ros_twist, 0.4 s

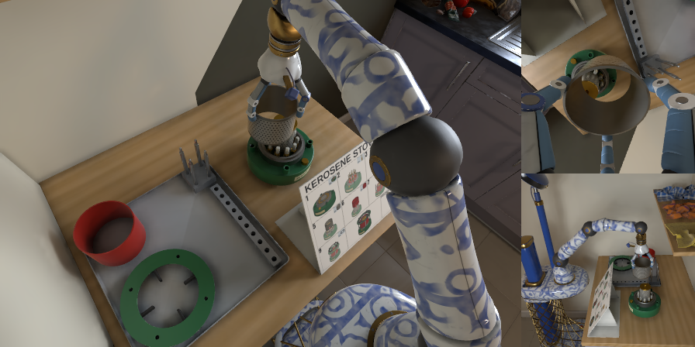R 623 -92 1157, 5 2 -100, 83 55 5, 111, tips 0 -65 147, 54 31 147, -55 30 147. Base. Camera 264 264 1636, 39 -37 -84, -62 -78 5

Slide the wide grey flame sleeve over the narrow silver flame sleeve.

twist: {linear: {x: 0.041, y: -0.170, z: -0.031}, angular: {x: 0.01, y: -0.01, z: 0.00}}
gripper: {position: 0.096}
thumb: {thumb_x: 0.000, thumb_y: 0.000, thumb_z: 0.000}
index: {index_x: 0.000, index_y: 0.000, index_z: 0.000}
middle: {middle_x: 0.000, middle_y: 0.000, middle_z: 0.000}
cmd_vel: {linear: {x: 0.000, y: 0.000}, angular: {z: 0.000}}
